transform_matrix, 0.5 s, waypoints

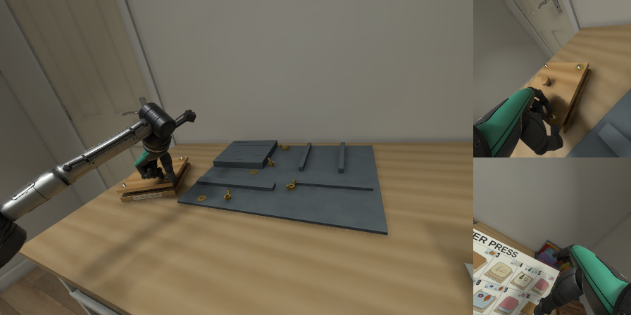R 449 -341 338, 43 0 -90, 90 0 43, 96, tips 15 -12 123, 21 106 124, 4 106 125, -13 107 122, -28 104 102. L 484 597 45, 2 1 -100, -1 -100 -1, 17, tips 17 -24 107, 17 -69 108, 6 -44 74, -10 -40 65, -21 -39 57. Base. Head 39 11. Camera 218 59 331, 67 62 -42, 60 -78 -20
right matrix: 0.004 0.905 0.426 0.449 1.000 -0.003 -0.004 -0.341 -0.002 0.426 -0.905 0.338; gripper: 0.096; thumb: 0.015 -0.012 0.123; index: 0.021 0.106 0.124; middle: 0.004 0.106 0.125; ring: -0.013 0.107 0.122; little: -0.028 0.104 0.102
left matrix: 1.000 -0.010 0.019 0.484 -0.010 -1.000 0.006 0.597 0.019 -0.006 -1.000 0.045; gripper: 0.017; thumb: 0.017 -0.024 0.107; index: 0.017 -0.069 0.108; middle: 0.006 -0.044 0.074; ring: -0.010 -0.040 0.065; little: -0.021 -0.039 0.057
base: 0.000 0.000 0.000
head: 0.680 0.193

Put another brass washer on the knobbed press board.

right matrix: 0.004 0.905 0.426 0.449 1.000 -0.003 -0.003 -0.341 -0.002 0.426 -0.905 0.338
left matrix: 1.000 -0.010 0.020 0.483 -0.010 -1.000 0.006 0.597 0.020 -0.006 -1.000 0.088; ring: -0.010 -0.040 0.066; little: -0.022 -0.039 0.060
head: 0.679 0.193
